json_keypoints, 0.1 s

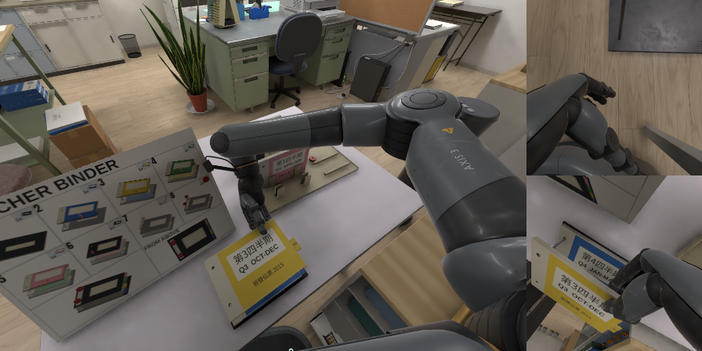R 359 -41 812, -95 -28 -13, 12 4 -99, 3, tips 18 36 123, 24 56 125, 6 55 123, -13 53 120. L -86 325 323, 69 -11 -72, 56 -54 62, 96, tips 17 13 122, 29 -106 123, 6 -107 125, -18 -107 121. Base. Head -8 48. Camera 129 -11 1263, 66 -9 -74, -14 -99 0
{"right": {"points": [472.8, -6.9, 827.0, 357.2, -41.1, 823.3, 360.0, -40.3, 800.5], "thumb": [17.5, 35.9, 123.4], "index": [24.3, 55.9, 124.9], "middle": [5.6, 55.0, 123.5], "ring": [-13.2, 53.5, 120.2]}, "left": {"points": [-168.6, 338.4, 408.9, -53.3, 293.9, 358.9, -118.7, 356.8, 286.7], "thumb": [16.9, 12.7, 121.9], "index": [29.1, -106.0, 123.5], "middle": [5.6, -106.9, 124.6], "ring": [-18.0, -107.0, 121.0]}, "base": [0.0, 0.0, 0.000], "head": [-0.140, 0.837]}

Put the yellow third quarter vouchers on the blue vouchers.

{"right": {"points": [472.1, -8.5, 816.7, 356.4, -41.7, 812.9, 358.6, -41.1, 793.0], "thumb": [20.8, 64.5, 110.0], "index": [23.4, 38.7, 117.8], "middle": [5.6, 50.9, 121.6], "ring": [-13.5, 51.5, 119.1]}, "left": {"points": [-168.5, 338.4, 408.7, -53.3, 293.8, 358.8, -118.6, 356.8, 286.5], "thumb": [16.8, 12.6, 122.0], "index": [29.1, -105.9, 123.5]}, "head": [-0.138, 0.837]}
